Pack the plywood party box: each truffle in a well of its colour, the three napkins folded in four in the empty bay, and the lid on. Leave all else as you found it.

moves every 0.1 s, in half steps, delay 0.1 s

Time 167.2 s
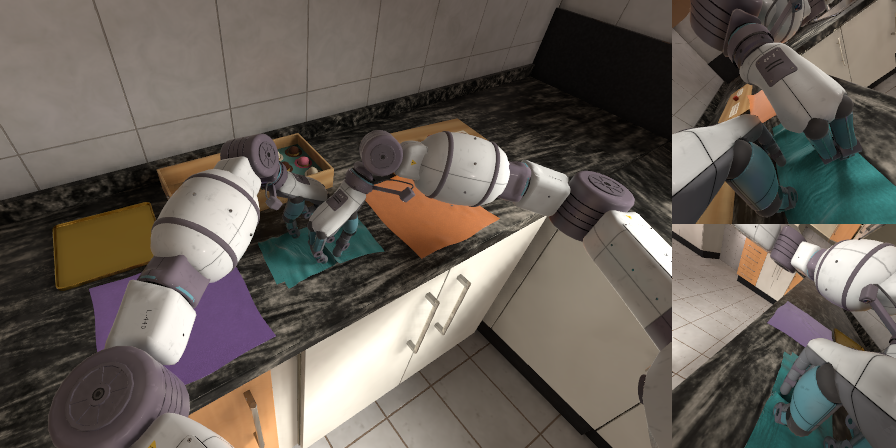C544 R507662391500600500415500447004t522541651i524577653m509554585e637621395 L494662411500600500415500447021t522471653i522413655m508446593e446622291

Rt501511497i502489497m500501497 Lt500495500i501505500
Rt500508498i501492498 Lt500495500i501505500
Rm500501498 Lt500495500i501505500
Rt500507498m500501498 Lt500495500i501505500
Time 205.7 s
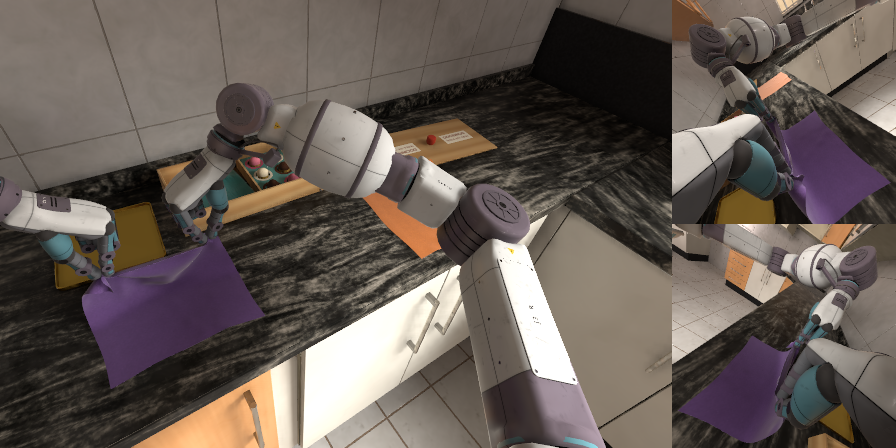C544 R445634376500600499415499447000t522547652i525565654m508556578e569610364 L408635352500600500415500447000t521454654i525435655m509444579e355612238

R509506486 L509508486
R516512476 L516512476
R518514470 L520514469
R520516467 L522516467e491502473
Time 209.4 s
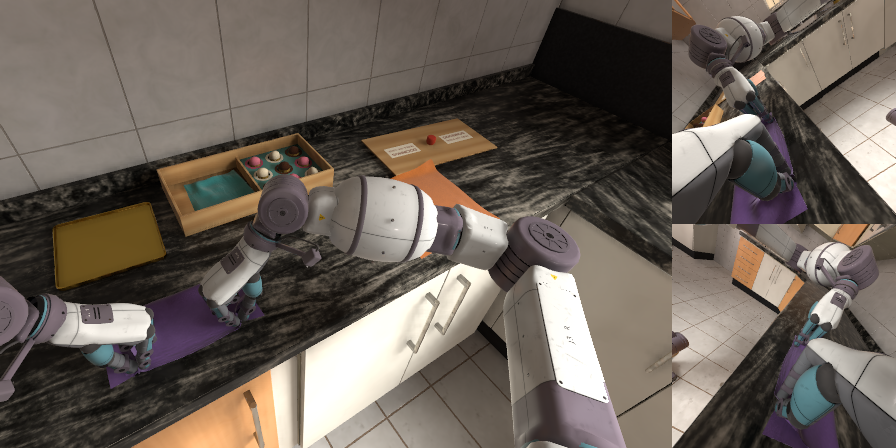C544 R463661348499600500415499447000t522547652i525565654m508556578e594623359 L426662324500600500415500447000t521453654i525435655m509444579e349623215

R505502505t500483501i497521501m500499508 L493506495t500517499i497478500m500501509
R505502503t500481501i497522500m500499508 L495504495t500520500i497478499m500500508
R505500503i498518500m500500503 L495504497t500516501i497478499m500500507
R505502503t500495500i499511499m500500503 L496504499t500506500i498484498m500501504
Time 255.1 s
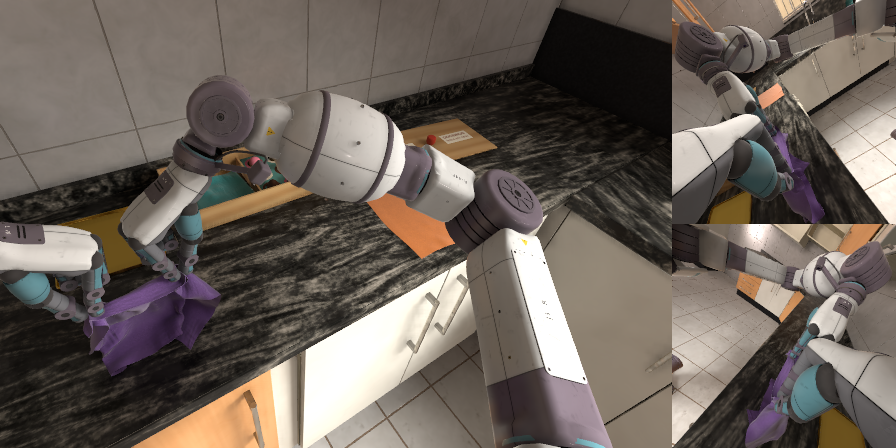C544 R447617341500600500419500441000t522548654i525567656m509556579e570602363 L422617323500600501418500443000t522453654i526435655m508445578e350605218

R513434493500504500500 L512436498500504500500e506470519
R515436493500504500500 L512436498500504500500e510464518
R515438493500504500500 L510438498500504500500
R513444493500504500500 L510444498
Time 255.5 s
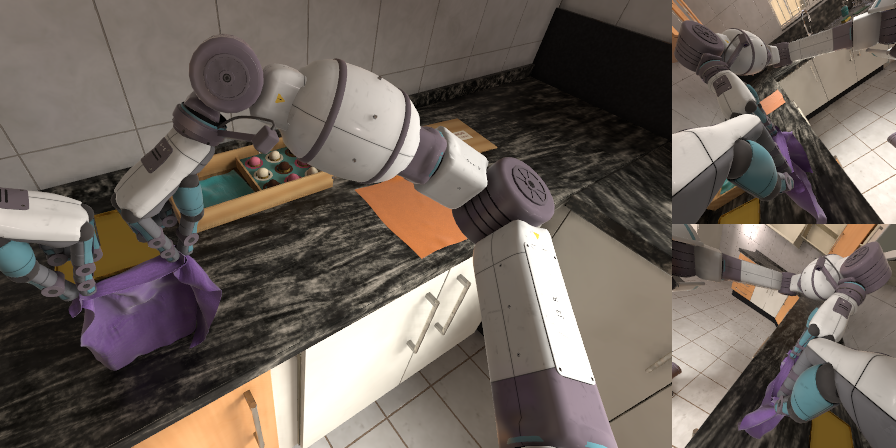C544 R450603340500600500417500444000t522548654i525567656m509556579e571596362 L425604322500600501416500445000t522453654i526435655m508445578e351599222

R511454494500504500500 L508452498500502500500
R507466496 L506466499
R506476499500502500500 L504476499500502500500
R502488500 L502488500
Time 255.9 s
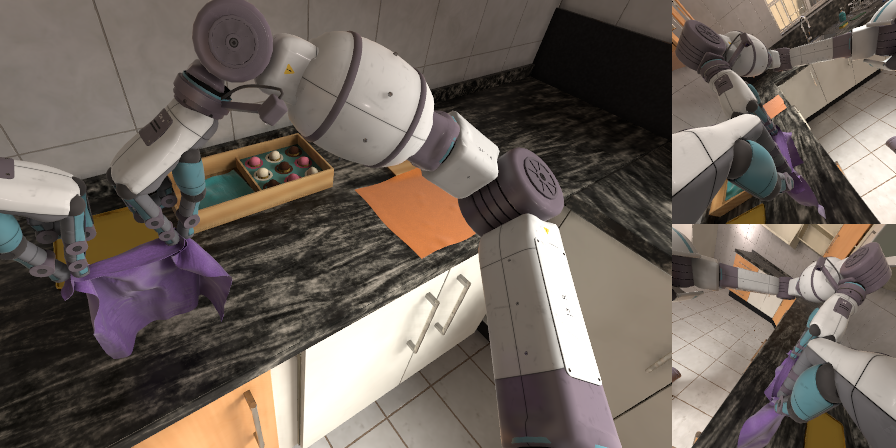C544 R452593339499600500416500446000t522548654i525567656m509556579e572590361 L426594322500600501416500446000t522453654i526435655m508445578e353594226

hold
R500500500 L500500500
hold
hold
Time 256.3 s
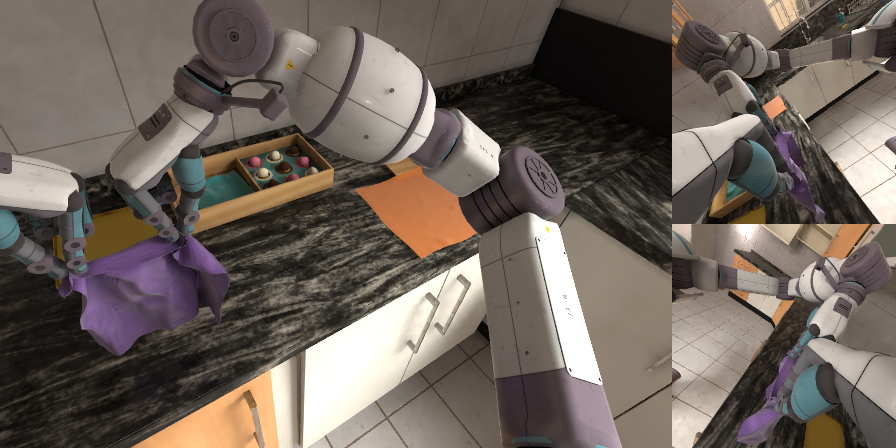C544 R452593339500600500416500447000t522548654i525567656m509556579e572590361 L426593322500600501415500447000t522453654i526435655m508445578e353594226

hold
hold
hold
hold
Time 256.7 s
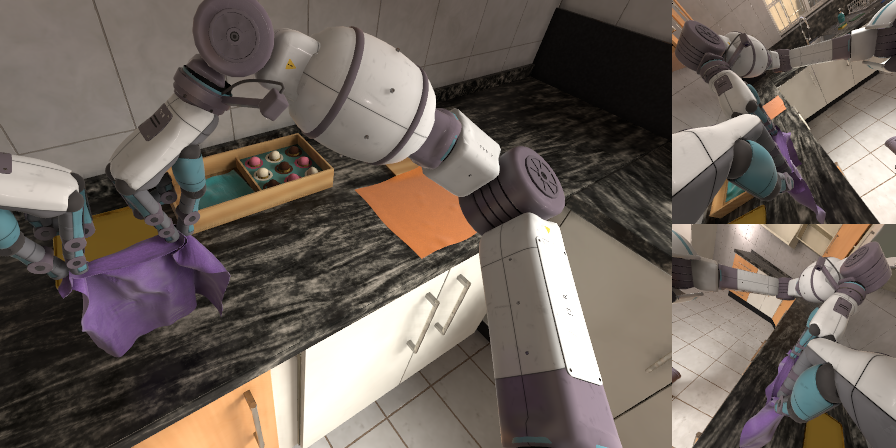C544 R452593339500600500416500446000t522548654i525567656m509556579e572590361 L426593322500600501415500447000t522453654i526435655m508445578e353594226

hold
hold
hold
hold
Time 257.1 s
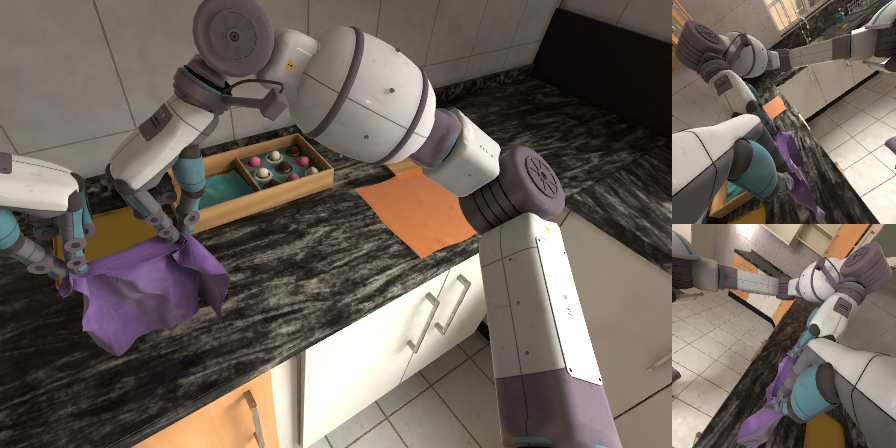C544 R452593339500600500416500446000t522548654i525567656m509556579e572590361 L426593322500600501415500447000t522453654i526435655m508445578e353594226

hold
hold
hold
hold
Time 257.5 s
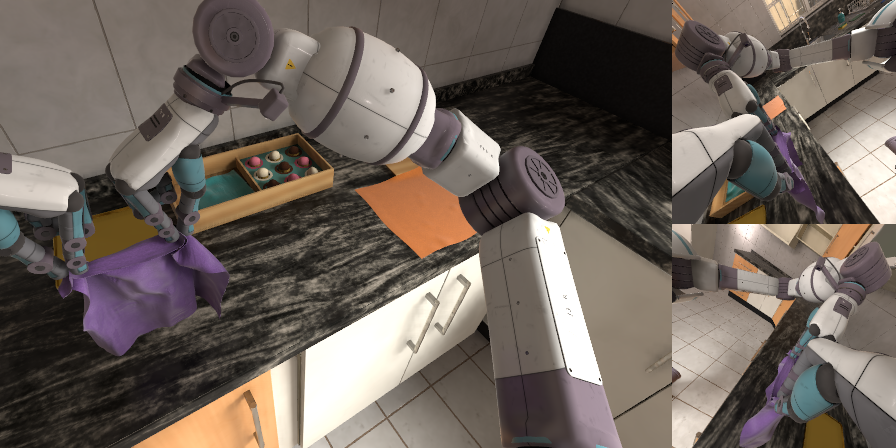C544 R452593339500600500416500446000t522548654i525567656m509556579e572590361 L426593322500600501415500447000t522453654i526435655m508445578e353594226

hold
hold
hold
hold
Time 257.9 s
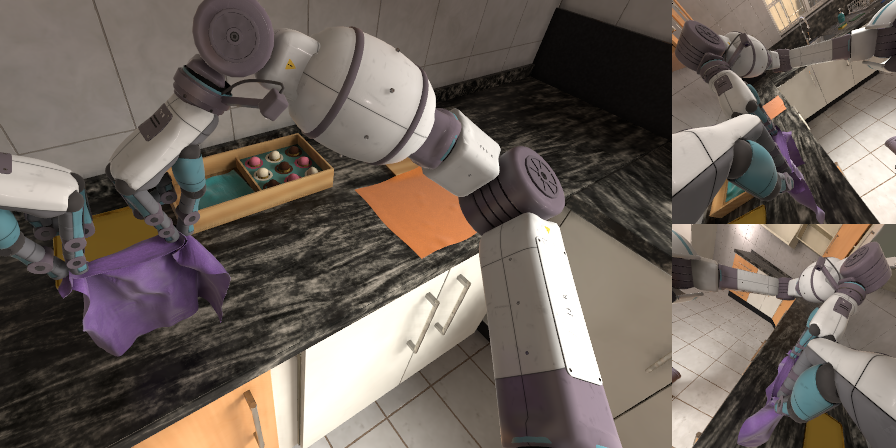C544 R452593339500600500416500446000t522548654i525567656m509556579e572590361 L426593322500600501415500447000t522453654i526435655m508445578e353594226

hold
hold
hold
hold
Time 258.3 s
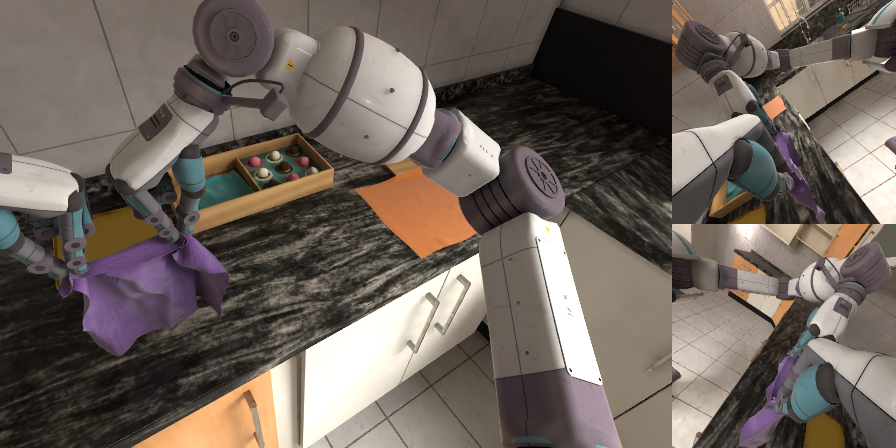C544 R452593339500600500416500446000t522548654i525567656m509556579e572590361 L426593322500600501415500447000t522453654i526435655m508445578e353594226

R502500498 L500500498
R506500491 L504500491
R515500483 L512502479
R525500471 L520502465e496494478
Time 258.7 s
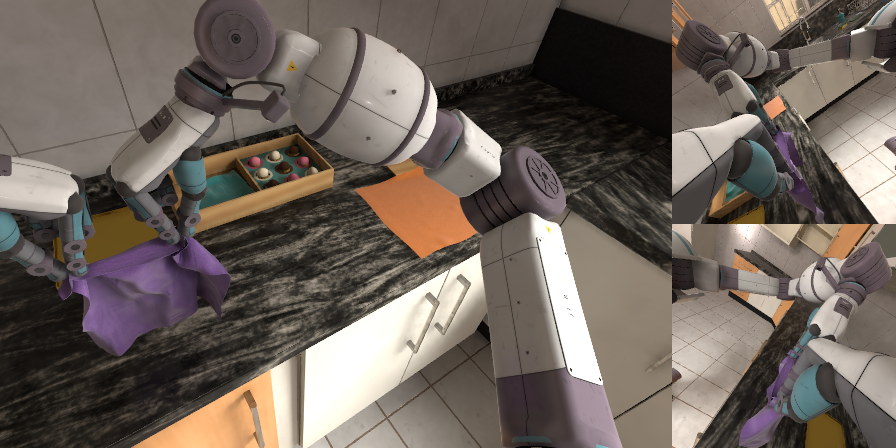C544 R453593337500600500416500446000t522548654i525567656m509556579e572590361 L427594321500600501415500447000t522453654i526435655m508445578e353594226

R531502461 L522502457e495494473
R529508464 L520508459e492502471
R521518473 L516518468
R507532493 L504532489
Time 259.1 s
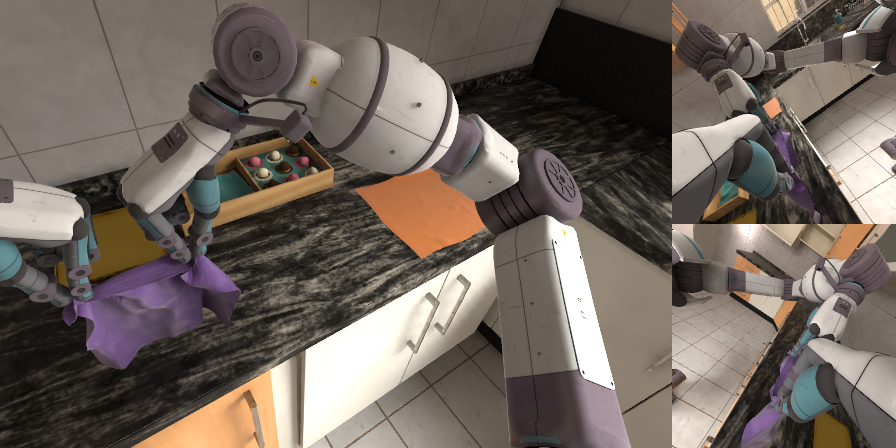C544 R459594330499600500415499447000t522548654i525567656m509556579e578590360 L432595313500600501415500447000t522453654i526434655m508445578e352593221

R496546511 L491544508
R487548525 L482546524498500500500
R482544532 L480542531t502479493
R482540534 L478538531
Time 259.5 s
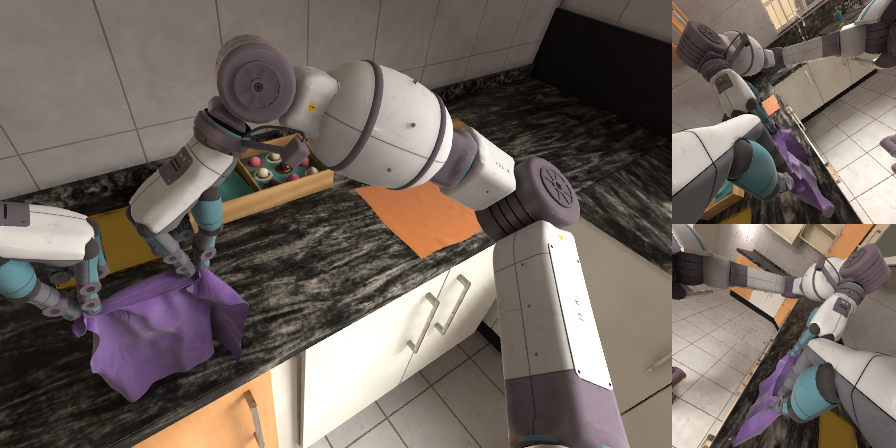C544 R457602332499600500416499446000t522548654i525567656m509556579e579594361 L430603315500600501415500447000t522453654i526434655m508445578e351598219

R482540534 L478538531e499514506
R480540535 L476540533e499514504
R478540535e493516504 L476538533e499516506
R479538537 L476538533e500518510
